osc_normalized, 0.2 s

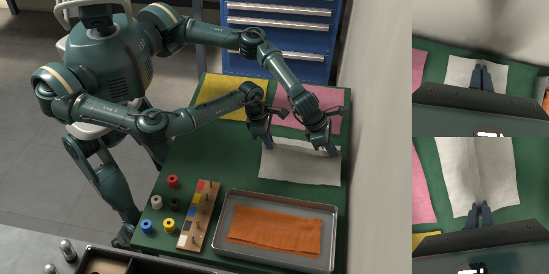R 527 177 56, 28 14 -95, 45 -89 0, 9. L 706 262 58, 45 22 -87, 44 -90 0, 2. Base. Camera 1049 -675 1076, -49 52 -70, 76 64 -6

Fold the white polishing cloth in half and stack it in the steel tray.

[-0.004, -0.015, 0.117, 0.000, 0.000, 0.000, 0.92, -0.005, -0.014, 0.120, 0.000, 0.000, 0.000, 1.00, 0.000, 0.000, 0.000]
